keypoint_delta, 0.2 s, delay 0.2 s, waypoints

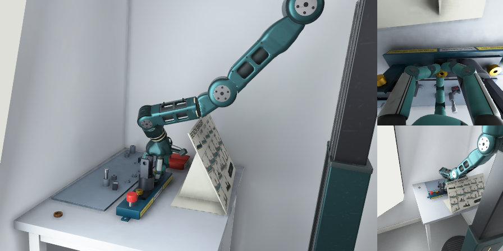R -85 507 1169, -8 100 0, -72 -6 -69, 14, tips 0 -8 149, 10 6 150, -23 13 152. Base. Camera 563, 2 25 97, 100 -8 0

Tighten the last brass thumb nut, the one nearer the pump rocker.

R501500501495500495501500501t499518489i471486477m536479475 B500500500
